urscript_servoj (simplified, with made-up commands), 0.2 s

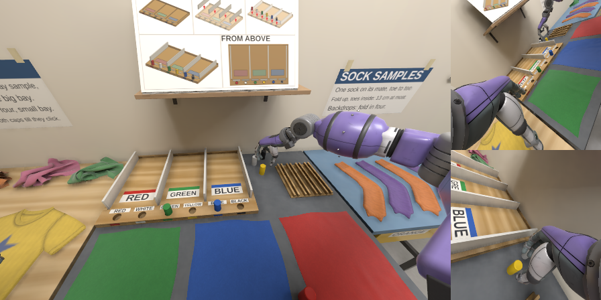R joints 88 80 -69 93 87 -44 -4, 529 -419 82, 0 0 -100, 96 26 0, 39, tips 15 20 125, 24 74 126, 6 73 125, -10 40 66. L joints 57 99 -26 123 114 -53 -27, 400 300 202, 0 0 -100, -64 77 0, 96, tips 15 12 123, 21 -106 124, 4 -106 125, -13 -107 122. Torso joints 398. Base. Head -28 36. Camera 175 -41 493, 71 -38 -59, -47 -88 0
right: servoj([1.5356, 1.3890, -1.2045, 1.6169, 1.5100, -0.7660, -0.0681])
right: rq_move(152)
right: set_thumb([0.015, 0.020, 0.125])
right: set_index([0.024, 0.074, 0.126])
right: set_middle([0.006, 0.073, 0.125])
right: set_ring([-0.010, 0.040, 0.066])
left: servoj([0.9866, 1.7347, -0.4475, 2.1461, 1.9944, -0.9322, -0.4755])
left: rq_move(0)
left: set_thumb([0.015, 0.012, 0.123])
left: set_index([0.021, -0.106, 0.124])
left: set_middle([0.004, -0.106, 0.125])
left: set_ring([-0.013, -0.107, 0.122])
set_torso([0.398])
set_base([0.000, 0.000, 0.0000])
set_head([-0.4875, 0.6297])

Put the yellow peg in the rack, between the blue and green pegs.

right: servoj([1.5295, 1.3867, -1.2061, 1.6141, 1.5079, -0.7580, -0.0681])
